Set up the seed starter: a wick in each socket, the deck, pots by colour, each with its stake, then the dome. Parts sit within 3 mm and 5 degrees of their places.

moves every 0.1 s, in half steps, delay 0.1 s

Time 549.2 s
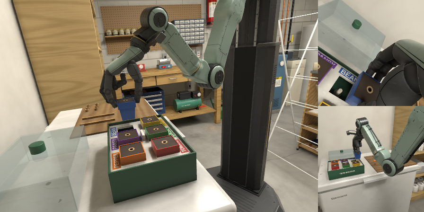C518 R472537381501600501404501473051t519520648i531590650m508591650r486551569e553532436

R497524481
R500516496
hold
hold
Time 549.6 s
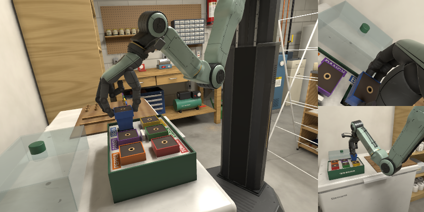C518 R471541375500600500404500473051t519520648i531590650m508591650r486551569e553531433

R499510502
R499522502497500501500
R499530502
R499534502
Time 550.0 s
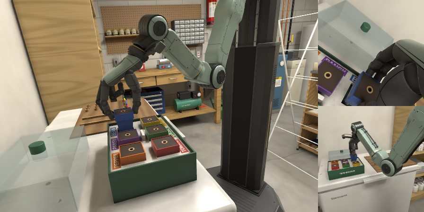C518 R471543375500600499404500473051t519520648i531590650m508591650r486551569e555532435

R500530500t501506499
R500526500
R500522500
R500520500
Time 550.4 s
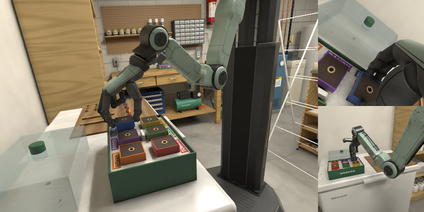C518 R471550375500600499404500473051t520520648i531590650m508590650r486551569e557533437

R500512500
R500504500
hold
hold
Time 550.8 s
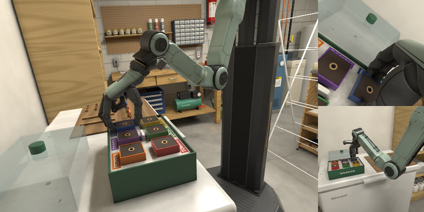C518 R471553375500600499404500473051t520520648i531590650m508590650r486551569e558534438

R500500500t501505500i500497500
Rt500502500i500499500m500499500
Rt500499500i500501500m500501500
hold
Rt500499500i500501500m500501500
Rt500499500i500501500m500501500
R500490500t500497500i500503500m500503500
R502478501t500495500i500506500m500506500r500499503
R500470500t500497500r500499506
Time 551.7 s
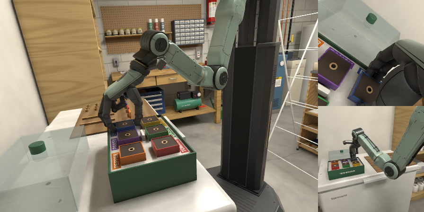C518 R471552375500600499404500473056t520517648i531592650m508593650r486551569e558534438

R500468500r500498507
R500478500r500499506
R500494500501502498500r500499504
Rr500500503
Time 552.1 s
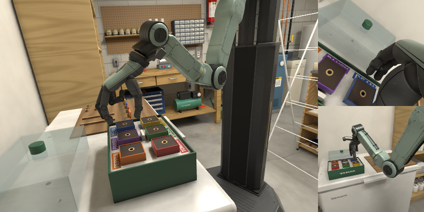C518 R471546375500600499404499473064t520514648i531597650m508598650r486548577e556533436

hold
R499498502t500502500i500498500m500498500
R500492509t500506500i500495500m500495500
R499488522t500509500i500491500m500492500
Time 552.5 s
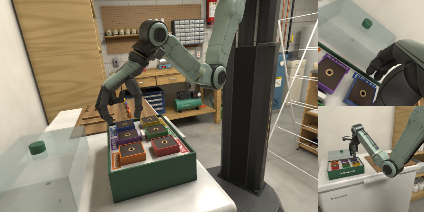C518 R471546375500600499404500473063t520514648i531597650m508597650r486548579e556532436

R495492550t500511500i500490500m500490500
R491500579t500510500i500489500m500489500
R491508599t500509500i500489500m500489500
R489512607502498501500t500509500i500494500m500489500
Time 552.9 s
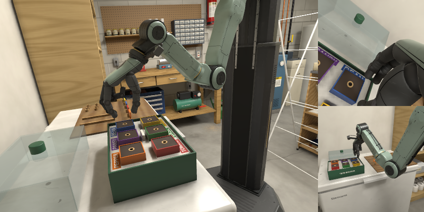C518 R470545386500600499404500473040t520526648i531585650m508586650r486548579e557534440

R489514607t500509500i500494500m500495500
R489516607t500498500i500497500m500499500
R489518603t500502499i500494499m500497499r500500499
R491520593t499500500i500498500m500498500r501500500
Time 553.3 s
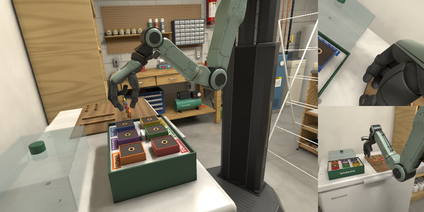C518 R468548409500600499404500472023t520535649i531577650m508577650r486548579e562537451

R494522563t500504500i500499500
R496522533r500500501
R499514513i500498499m500498499r499500500
Rt500500501i500500499m500499500
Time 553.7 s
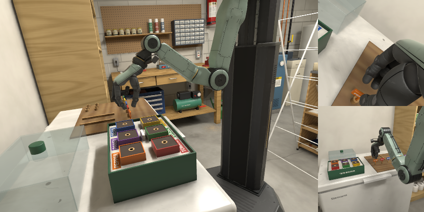C518 R466552424500600499404500472019t520536648i531575650m508575650r487548579e565539456

Rt500501500i500501500
Rm500501500
R500504500t500502500i500500501m500498500
R500526500t500505500i500496500m500495500
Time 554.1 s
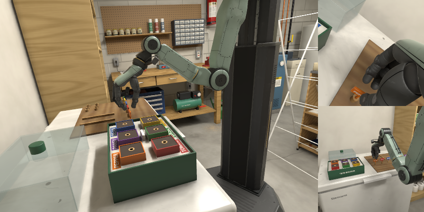C518 R466553424500600500404500472018t520537649i531575650m508574650r486548579e566539456

R501544498500502500500i500495500
R501532498t500505500i500494500m500495500
R500510500t500504500i500495500m500495500
Rt500504500i500494500m500495500
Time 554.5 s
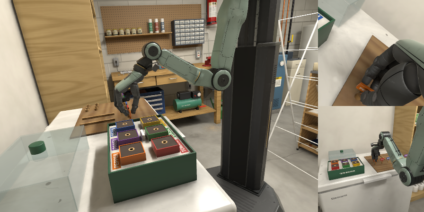C518 R466559424500600500404500473008t520542649i531570650m508569650r486548579e569539457

Rt500504500i500494500m500495500
Rt500502499i499499499m500499499
Rt500505498i499499498m500499498r500500498
R500496500i499500499r500500496
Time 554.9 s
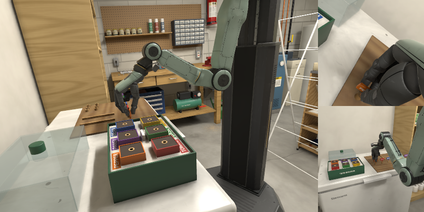C518 R466559424500600500404500473003t520543649i531565651m508565651r486548579e569539457

R500486500t500504499
R500468500r500501497
R502454496
R504446482
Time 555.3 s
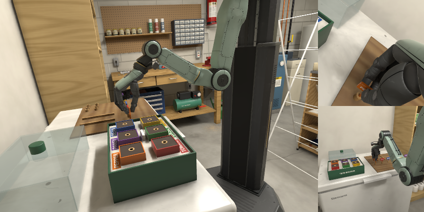C518 R466556424500600500404500473003t520544649i531567650m508566649r486549575e567539457

R506444461
R511448432
R516458411
R517468398
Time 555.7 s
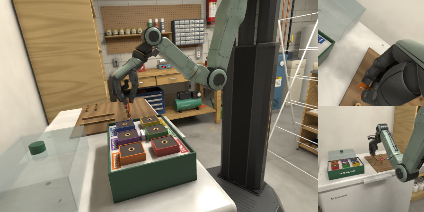C518 R468544416500600500404500473003t520544649i531567650m508566649r486549574e561537453

R519476394
R520480393i500497499m500498500r500500499
R520484393
R520488393
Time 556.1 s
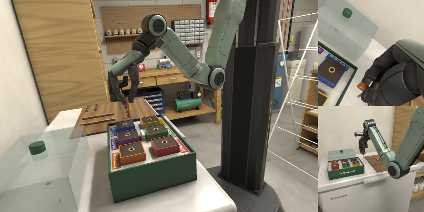C518 R472538393500600500404500473003t520544649i531567650m508566650r486549574e556534442

R520490393
R520490393
R520490393500498500500
R520492393
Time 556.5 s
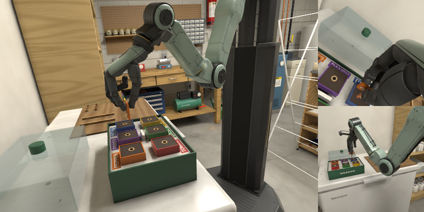C518 R476536369500600500404500473003t520544649i531566650m509566650r486549574e554530429

R520494393
R519498399
R516504411
R510512439
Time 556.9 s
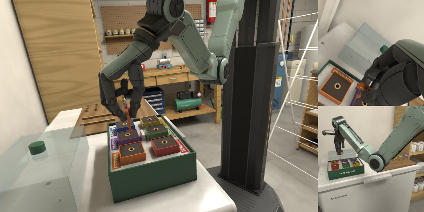C518 R480535346500600501404500473003t520544649i531566650m509566650r486549573e552523416

R506516468
R502512490
hold
R499500502
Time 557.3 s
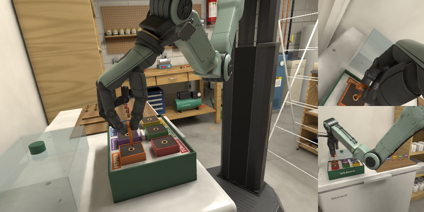C518 R482538336500600501404500473003t520544649i531566650m509566650r486549573e553521411

hold
hold
R501502498504498506500
R503504499506496511500
R503506499505496509500
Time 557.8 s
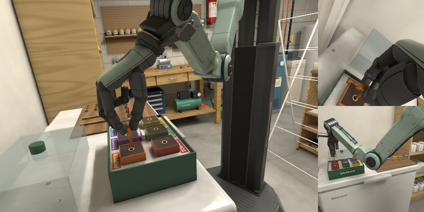C518 R482538336498600502404499472003t520544649i531566650m509566650r486549573e553521411

R501506498
R500510500t501504499i500499500
R499516502
R499524502
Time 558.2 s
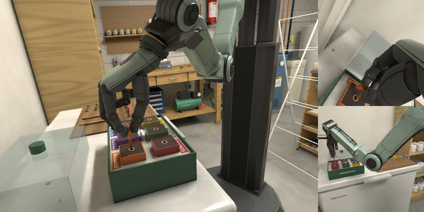C518 R482539336494600504405496470003t520544649i531566650m509566650r486549573e555522412

R500526500
R500516500
hold
R500500500
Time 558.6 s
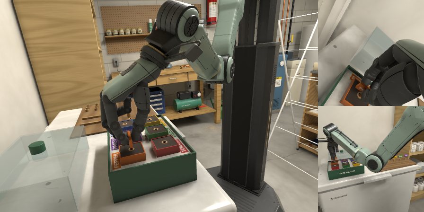C518 R482544336494600504405496470003t520544649i531567650m509566650r486549573e556523413

hold
Rt501503499
Rt500501500i500499500m500499500
Rt500499500i500501500m500501500
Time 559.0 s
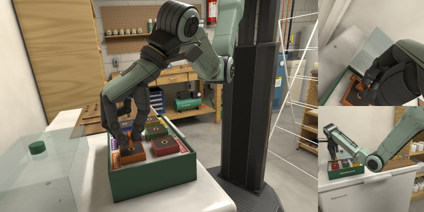C518 R482544336494600504405496470003t520544649i531567650m509566650r486549573e556523413

hold
Rt500499500i500502500m500501500
Rt500499500m500502500
Rt500497500i500503500m500503500
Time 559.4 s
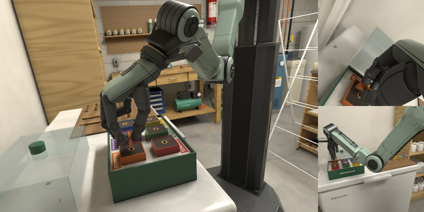C518 R482544336494600504405496470006t520543649i531568650m509567650r486549573e556523413

Rt500494500i500507500m500508500r500499502
Rt500495500m500506500r500499504
Rt500498500i500504500r500499505
hold
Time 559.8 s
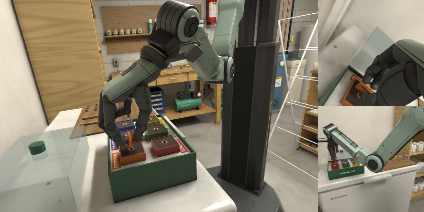C518 R482544336494600504405496470018t520537649i531575650m509574650r486548576e556523413

Ri499500500
Rr500500501
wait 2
R500484500
R499468502
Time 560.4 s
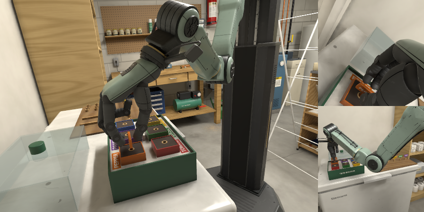C518 R482544336494600504405496470018t520538649i530575650m509575650r486548579e556523413

R497470516
R494484537
R487496564498502499500
R482504588
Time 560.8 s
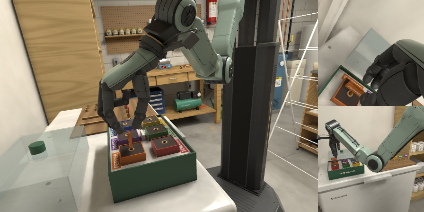C518 R481538342494600503405495471018t520538649i530575650m509575650r486548579e555523414

R479508600499500497500
R478510602
R479514600
R481516601501502498500
